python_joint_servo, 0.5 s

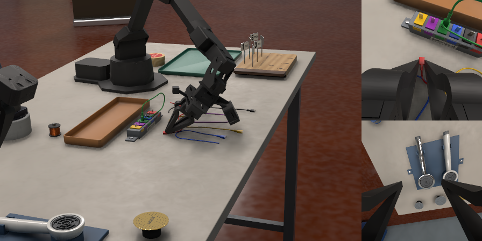R joints 0 -4 99 1 85 0, 395 -469 199, -1 1 -100, 1 100 1, 66. L joints 31 39 83 34 82 47, 365 153 11, -56 -30 -77, -47 88 -1, 9. Camera 1020 -1024 542, -44 83 -35, 89 46 -3
right.servo_j([-0.003, -0.066, 1.732, 0.010, 1.490, 0.006])
right.gripper.move(0.066)
left.servo_j([0.548, 0.674, 1.444, 0.586, 1.439, 0.829])
left.gripper.move(0.009)

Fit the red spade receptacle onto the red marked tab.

left.servo_j([0.583, 0.529, 1.515, 0.504, 1.403, 0.877])
left.gripper.move(0.000)
